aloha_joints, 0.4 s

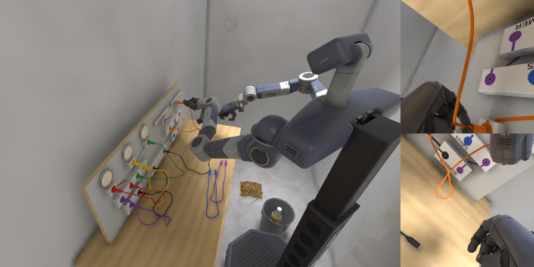R joints 28 91 -106 78 76 -40 16, 607 -77 145, 9 -11 -99, 76 65 0, 11, tips 17 28 106, 17 66 107, 6 43 74, -10 40 66, -22 39 60. L joints 14 63 -65 63 -2 -51 -70, 769 141 257, 85 51 10, -42 57 71, 0, tips 17 -36 106, 19 -53 108, 7 -45 62, -11 -43 56, -22 -42 51. Torso joints 641. Base. Camera -245 697 878, 67 -45 -59, -55 -84 2
[0.252, 1.105, -1.135, 1.094, -0.034, -0.897, -1.215, 0.00, 0.017, -0.036, 0.106, 0.019, -0.053, 0.108, 0.007, -0.045, 0.062, -0.011, -0.043, 0.056, -0.022, -0.042, 0.051, 0.493, 1.594, -1.847, 1.363, 1.330, -0.700, 0.287, 0.12, 0.017, 0.028, 0.106, 0.017, 0.066, 0.107, 0.006, 0.043, 0.074, -0.010, 0.040, 0.066, -0.022, 0.039, 0.060, 0.641, 0.000, 0.000, 0.000]

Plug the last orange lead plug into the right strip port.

[0.265, 1.117, -1.127, 1.045, -0.015, -0.854, -1.235, 0.00, 0.019, -0.048, 0.100, 0.022, -0.041, 0.101, 0.007, -0.045, 0.062, -0.011, -0.043, 0.055, -0.021, -0.041, 0.052, 0.483, 1.591, -1.847, 1.352, 1.332, -0.702, 0.284, 0.12, 0.017, 0.028, 0.106, 0.017, 0.066, 0.107, 0.007, 0.043, 0.074, -0.010, 0.040, 0.065, -0.021, 0.039, 0.060, 0.641, 0.000, 0.000, 0.000]
